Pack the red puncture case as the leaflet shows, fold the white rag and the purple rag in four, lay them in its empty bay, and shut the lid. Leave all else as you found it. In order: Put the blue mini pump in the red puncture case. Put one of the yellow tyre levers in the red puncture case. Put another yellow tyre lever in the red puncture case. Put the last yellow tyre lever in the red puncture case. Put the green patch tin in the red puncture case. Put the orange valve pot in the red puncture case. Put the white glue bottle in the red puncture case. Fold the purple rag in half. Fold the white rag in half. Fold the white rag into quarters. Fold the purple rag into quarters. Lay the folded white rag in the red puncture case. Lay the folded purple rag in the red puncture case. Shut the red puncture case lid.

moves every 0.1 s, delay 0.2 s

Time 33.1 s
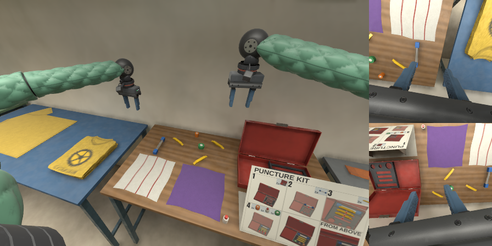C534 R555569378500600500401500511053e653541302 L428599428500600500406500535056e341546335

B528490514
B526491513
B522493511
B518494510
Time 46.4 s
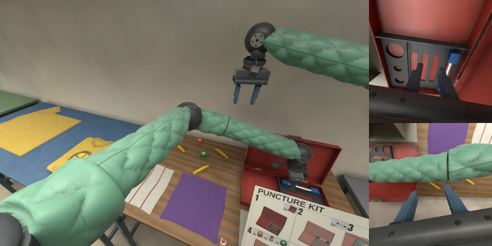C534 R559565376500600500401500511053e655536301 L631667353521598493544497590031e502578371

R506492496 L442493502501507503500e455486517
R506493497 L444496508501507503500e457490514
R506492497 L445496515502506503504e456491512
R506493496e503493495 L446498522502506503500e455492510
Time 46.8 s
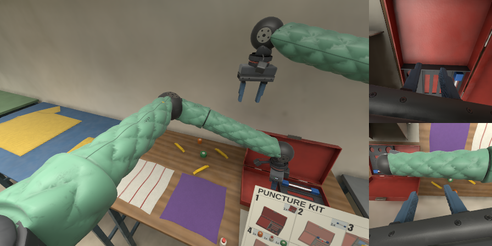C534 R562562375500600500401500511053e657535298 L607664352517598494553496585036e484570379

R506494496e503490493 L449499527501506503500e456494507
R507493496e503492494 L453501533501506503500e459495506
R506493496 L457504537501506503505e464498504
R506494497 L464507541502506503500e471500502
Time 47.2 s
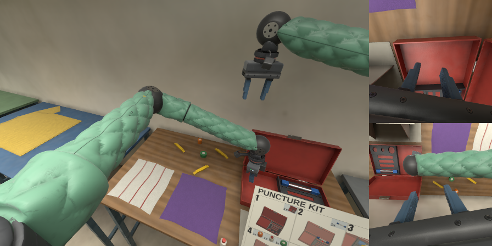C534 R566559374500600500401500511053e659532295 L584663363513599496560496580040e464566384

R506494497 L468509546502506503500e475502501
R506494496 L474511547501506503500e484504501
R506494496 L479515550502507503504e490508500
R506494497e502495496 L486516551502507502500e499510500
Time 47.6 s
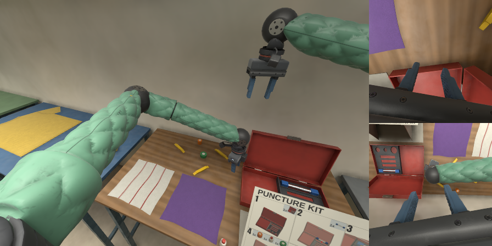C534 R569557373500600500401500511053e661531293 L570667381508600497567497574045e449566385

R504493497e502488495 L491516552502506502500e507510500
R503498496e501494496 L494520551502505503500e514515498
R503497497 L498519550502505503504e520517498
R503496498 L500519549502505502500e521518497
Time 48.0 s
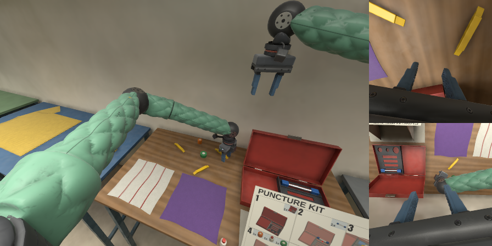C534 R571554372500600500401500511053e662527290 L564674404504600498574498567049e447568385

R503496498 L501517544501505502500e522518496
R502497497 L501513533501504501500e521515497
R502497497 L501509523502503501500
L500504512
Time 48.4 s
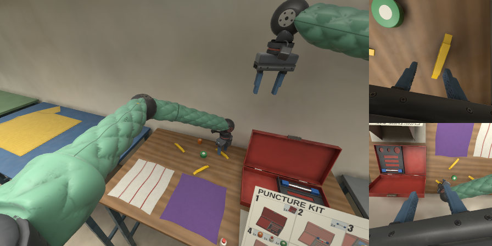C534 R573553371500600500401500511053e663526288 L564682424501600499579500561053e454574384

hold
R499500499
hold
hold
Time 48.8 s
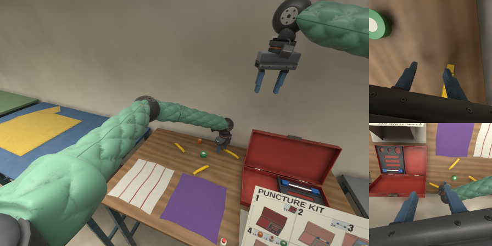C534 R573552371500600500401500511053e663526288 L564683429500600500581500559053e458576384

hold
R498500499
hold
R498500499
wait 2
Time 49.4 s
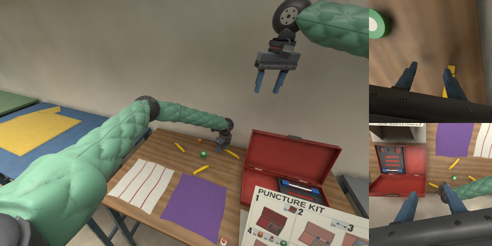C534 R573552371500600500401500511053e663526288 L564683429500600500580500559053e458576384

L510500499500498500500
L522500498500495500500
L531500497500493500500
L533500498500492500500e537508492
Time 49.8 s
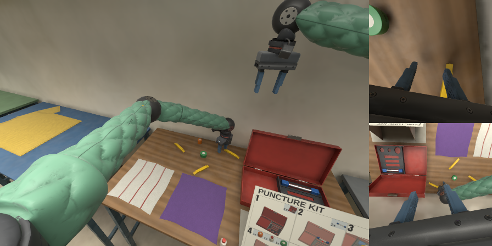C534 R573552371500600500401500511053e663526288 L567683429500600500579500561053e460577383

L530499497500493500500e535507492
L522499498501495500500e527506493
L511500499
L503499499500499499500
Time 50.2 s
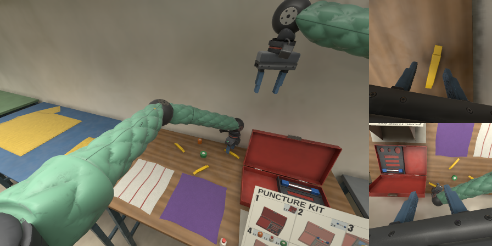C534 R573552371500600500401500511053e663526288 L580683428500600500572501569053e472579381

hold
hold
L500505498500501500486
L501511497500501500483
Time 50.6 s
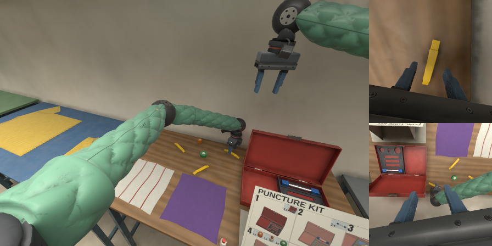C534 R573552371500600500401500511053e663526288 L582683428500600500571500570053e475580380

L500512497
L499510499
L499506499
L499502499
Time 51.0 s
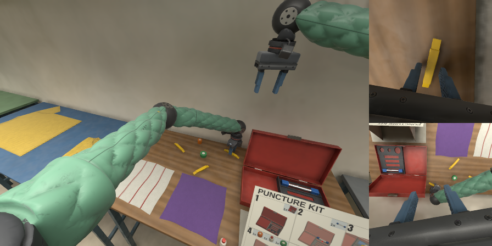C534 R573552371500600500401500511053e663526288 L583687427500600500572500570036e476582380

L499499500501500500500
L499499500501500500464
hold
hold
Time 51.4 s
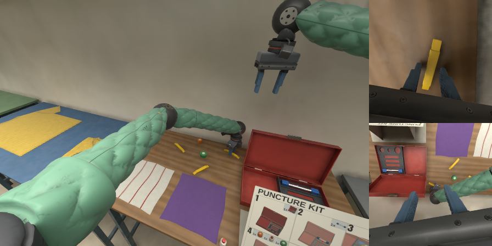C534 R573552371500600500401500511053e663526288 L583688428500600500572500570036e477583379

hold
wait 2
L497489497
L494478493500499500500e492486504
L486472484500498500500e482479508
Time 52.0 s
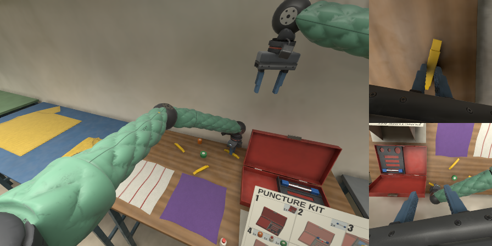C534 R573552371500600500401500511053e663526288 L583688428500600500572500570017e477583379

L478474473499498500500e471479509
L470479465499497500500e464481509
L466484461499496500500e462484507
L464486458499496500500e460485505
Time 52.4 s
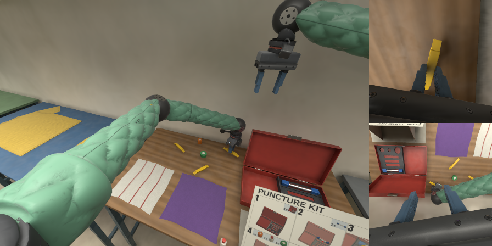C534 R573552371500600500401500511053e663526288 L577677421500600501570499571017e467573383

L464485458499496500500e461485503
L466486457499496501500e466487502
Re498502503 L469487454499496501500e471489500
L480490450499496501500e482492500
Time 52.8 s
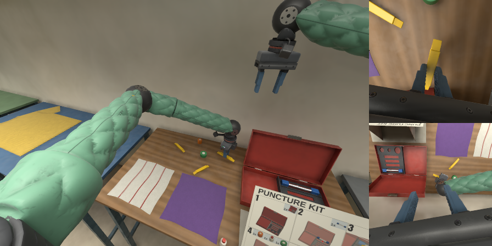C534 R573552371500600500401500511053e663526288 L563671404501600501566499575017e448565385

L492490448500495500500e494493499
L507499447499495500500e513504500
L523500453499495500500e528504501
L533507454499495500500e540511499
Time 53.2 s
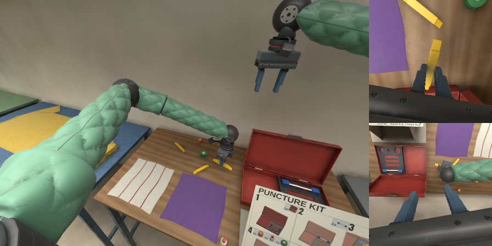C534 R573552371500600500401500511053e663526288 L554666382500600501560499580017e439560385

L538506461500496500500e543511498
L541506461500496500500e548511496
L539510461500496500500e547517494
L541506465500496499500e547512492
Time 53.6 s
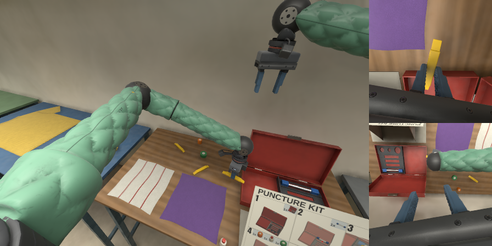C534 R573552371500600500401500511053e663526288 L567667364500600500555500584017e454562385

L541507466500497500500
L544507469500496500500
L547506473500496499500e549515485
L549504479500496499500e549511483
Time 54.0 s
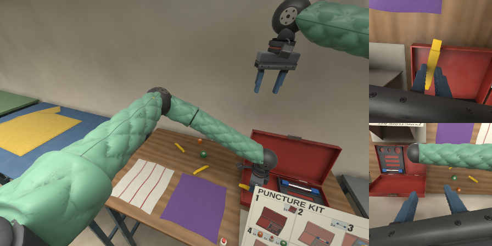C534 R573552371500600500401500511053e663526288 L585671348499600500550500587017e475567382

L550503483501496499500e547513481
L553503488501496499500e546512479
L553502494500496499500e546511477
L553501496500496499500
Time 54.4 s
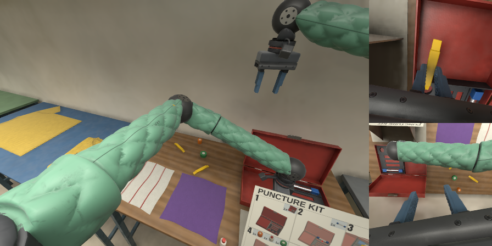C534 R573552371500600500401500511053e663526288 L607673338499600500544500590017e496573375

L552501497501497499500
L549503497501497499500
L543505497500497500500e538512471
L531508498500498499500
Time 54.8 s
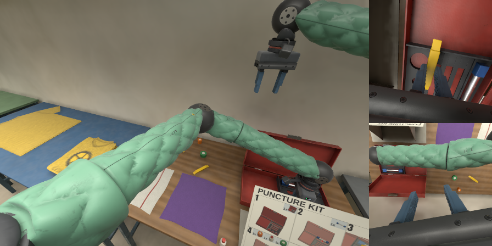C534 R573552371500600500401500511053e662526288 L631674337500600500539500592017e516577364

L519510499501498499500
L506507501
L501502500
hold
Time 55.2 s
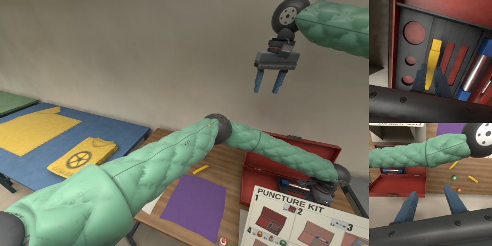C534 R573552371500600500401500511053e662526289 L646678336500600500535500594017e528582354

hold
L499507500
L499514500500501500500
L499516500
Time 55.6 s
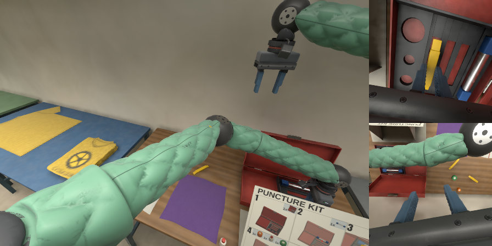C534 R573552371500600500401500511053e662526289 L647678336500600500535500594017e529582354

L499514500
L498511499500500499500
L498508499
hold
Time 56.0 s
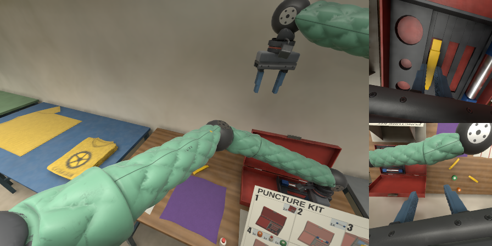C534 R573552371500600500401500511053e662526289 L647685336500600500536500593017e529587352

hold
hold
L499501500500500500510
L499501500500500500507
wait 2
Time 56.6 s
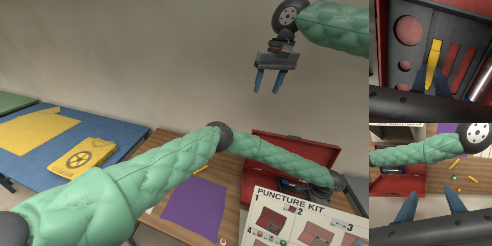C534 R573552371500600500401500511053e662526289 L647686336500600500536500593017e529588352

hold
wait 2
L499490499e501493501
L498479499e500486504
L494470502e494482509
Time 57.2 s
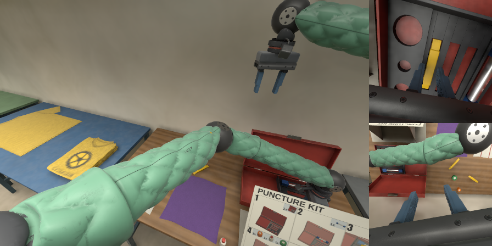C534 R573552371500600500401500511053e662526289 L647686336500600500536500593024e529588352

L487469504500501500503e488483513
L472480510500502500500e475487521
L456493516500503500500e465492527
L449499520500504500500e457494529
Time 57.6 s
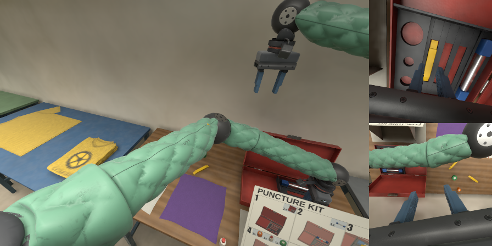C534 R573552371500600500401500511053e662526289 L644675337500600500536500593027e526580356

L448500519500504500503e456493527
L449501518499504501500e456495524
L449500519499504501500e455495522
L447501521500504500500e453494521
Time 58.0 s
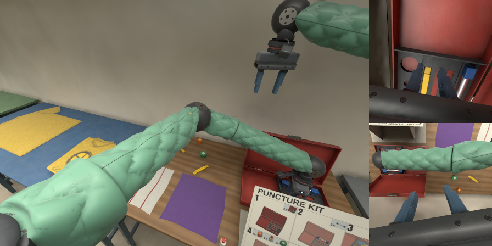C534 R573552371500600500401500511053e662526288 L624673345501600500541499591030e508575369

L447501521500504500504
L451500520500504501500
L450500522500504501500e454494514
L451501523500504500500e454493512
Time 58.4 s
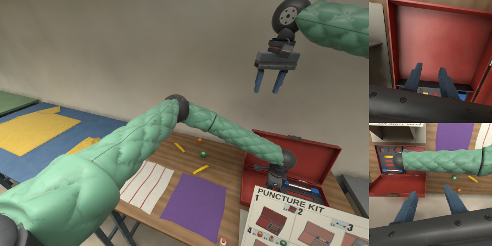C534 R573552371500600500401500511053e663526288 L602674353501600500547499588034e488572378

L452502524500504500503e454495510
L451502525499504501500e454496508
L453502526499504501500e455496506
L454502528500504500500e456497504
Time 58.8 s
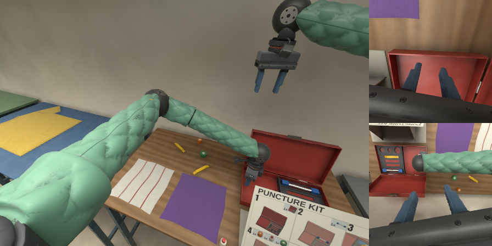C534 R573552371500600500401500511053e663526288 L581673364501600500552499585037e467568383

L455503528500504500504e459499502
L455503530500504500500e459497501
L456503530500504500500
L457503531500504501500
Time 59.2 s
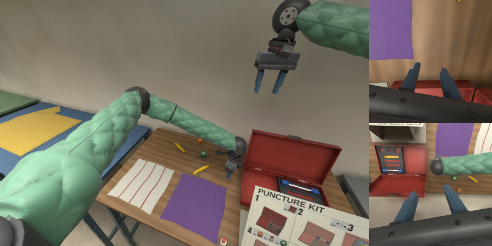C534 R573552371500600500401500511053e663526288 L561675376500600500557500582041e447567385

L457503534500504501504e464498497
L457505535500504500500e466499496
L459504534501504500500e468501495
L460504536501504500500e471501495
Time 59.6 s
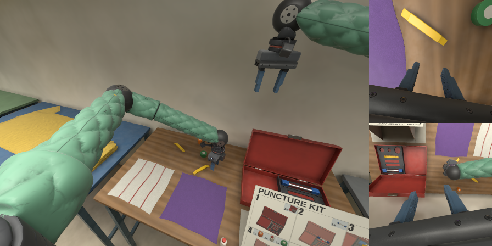C534 R573551371500600500401500511053e663526288 L542676390500600499562500578045e429565384

L461505537500504500503e474500495
L463506537500504500500
L464504538500504501500
L463505539501503501500
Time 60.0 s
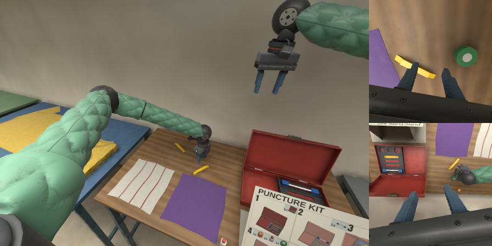C534 R573552371500600500401500511053e663526288 L525678406501600500567500574048e415565382

L464505537501503500504e486504496
L464505538500504500500e488503496
L465505539500504500500e491506497
L467505535501504500500e492507497
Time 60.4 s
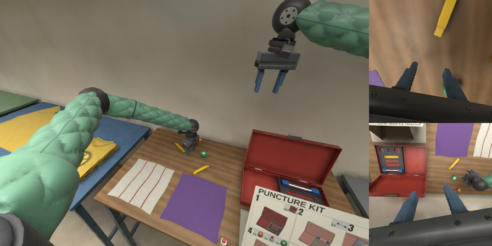C534 R573552371500600500401500511053e663526288 L509680423500600500571500570052e406566379

L470504532501503500500e495506498
L477502525501502500500
L484503517500502500503
L493501508
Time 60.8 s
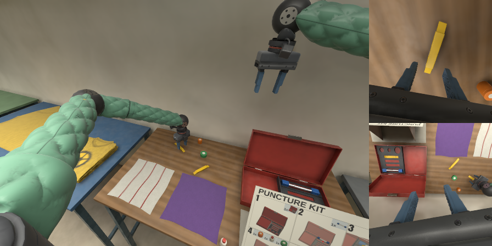C534 R573552371500600500401500511053e663526288 L494682439500600500575500566052e401567378

L498500502
hold
hold
hold
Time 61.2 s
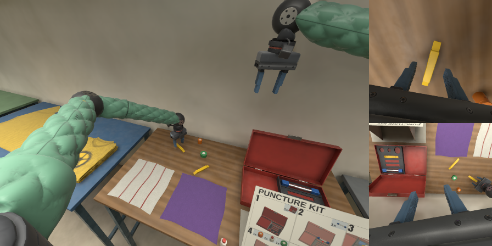C534 R573552371500600500401500511053e663526288 L490683444500600499576500565055e400569377

hold
hold
hold
L502499498
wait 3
L501506498501502500484
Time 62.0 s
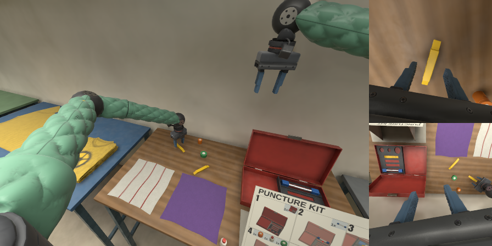C534 R573552371500600500401500511053e663526288 L490683444500600499576500565055e401569377

L502511497501503501481
L501512497
L500510499501501500500
L500506499
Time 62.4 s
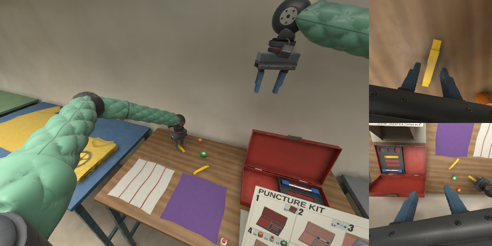C534 R573552371500600500401500511053e663526288 L491686443500600500578500563036e402570378

hold
L500500499
L500500499500500500464
hold
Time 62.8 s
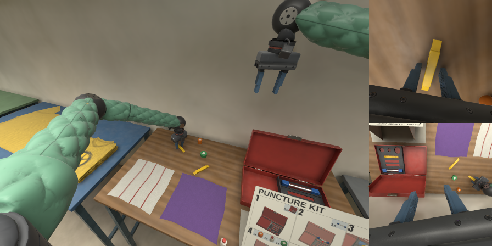C534 R573552371500600500401500511053e663526288 L491689443500600501578500562036e402572378

hold
hold
hold
hold
